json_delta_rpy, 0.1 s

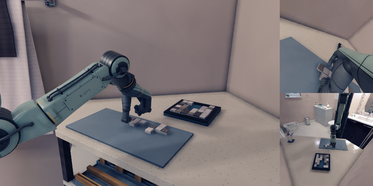R 540 53 27, 0 0 -100, 95 32 0, 29, tips 22 23 129, 22 89 130, 8 52 89, -13 48 80. Base. Camera 134 -538 362, 56 77 -31, 81 -59 -1

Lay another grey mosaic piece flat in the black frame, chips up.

{"arm": {"position": {"x": -0.1, "y": 0.1, "z": -4.1}}}
